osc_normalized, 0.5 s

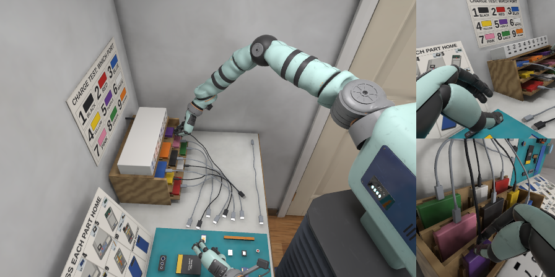R 483 -584 139, 67 -36 -64, 17 92 -34, 0, tips 10 32 104, 14 47 106, 5 38 53. L 450 -99 142, 3 -72 -69, -78 42 -47, 26, tips 13 -20 104, 18 -58 105, 4 -58 105. Base. Camera 509 192 875, -14 -69 -71, -98 19 0

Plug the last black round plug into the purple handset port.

[-0.021, 0.005, -0.009, 0.000, 0.000, 0.000, 0.99, 0.003, -0.019, 0.008, 0.000, 0.021, 0.006, 0.000, -0.006, 0.015, 0.000, 0.000, 0.000, 0.000, 0.000, 0.000, 0.35, 0.000, 0.000, 0.000, 0.000, 0.000, 0.000, 0.000, 0.000, 0.000, 0.000, 0.000, 0.000]
